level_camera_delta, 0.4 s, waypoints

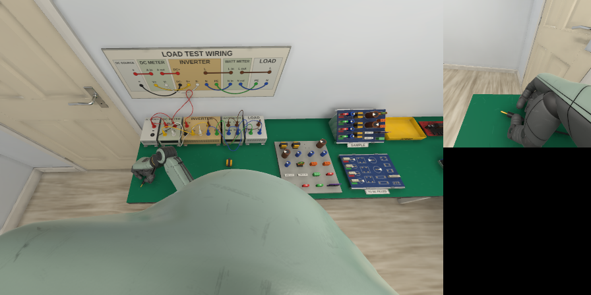R -401 869 283, -20 91 -36, -91 -4 41, 5, tips 22 39 129, 24 74 130, 8 52 90, -13 49 80. Base. Head 15 61. Camera 884, 0 88 48, 100 0 0

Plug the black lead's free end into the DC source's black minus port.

R501517499500500500501t500499500i500501500m500500500r500500500 B500500500 E501500
